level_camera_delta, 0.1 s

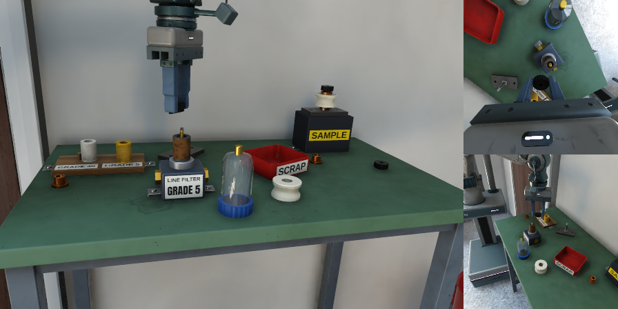R -88 114 608, 0 100 0, -32 0 -95, 32. Camera 266, 1 32 95, 100 -5 0

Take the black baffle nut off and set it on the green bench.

R491506536500555500468
